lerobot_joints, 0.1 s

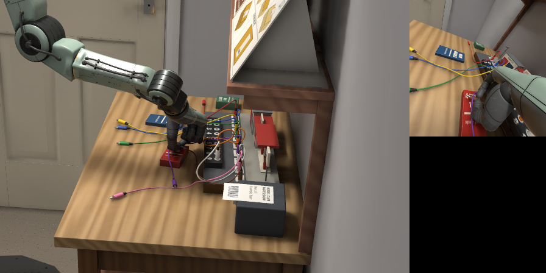R joints 24 14 70 38 -78 -74, 562 -72 23, -7 7 -99, 69 72 0, 0, tips 22 43 128, 25 68 130, 8 54 77, -14 51 69. Torso joints 794. Camera 402 -1720 866, 12 89 -44, 99 -11 5
{"j1.pos": 24.0, "j2.pos": 13.7, "j3.pos": 70.3, "j4.pos": 37.6, "j5.pos": -77.9, "j6.pos": -74.3, "grip.pos": 0, "thumb_x.pos": 22.4, "thumb_y.pos": 43.4, "thumb_z.pos": 128.1, "index_x.pos": 24.6, "index_y.pos": 67.7, "index_z.pos": 130.1, "middle_x.pos": 7.9, "middle_y.pos": 53.6, "middle_z.pos": 77.4, "ring_x.pos": -13.6, "ring_y.pos": 51.2, "ring_z.pos": 69.3, "t1.pos": 794.0}

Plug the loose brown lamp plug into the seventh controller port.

{"j1.pos": 22.4, "j2.pos": 8.0, "j3.pos": 79.9, "j4.pos": 34.5, "j5.pos": -72.1, "j6.pos": -75.6, "grip.pos": 0, "thumb_x.pos": 23.4, "thumb_y.pos": 50.4, "thumb_z.pos": 125.1, "index_x.pos": 25.6, "index_y.pos": 60.6, "index_z.pos": 127.1, "middle_x.pos": 7.9, "middle_y.pos": 53.6, "middle_z.pos": 76.4, "ring_x.pos": -13.6, "ring_y.pos": 51.2, "ring_z.pos": 67.3, "t1.pos": 794.0}
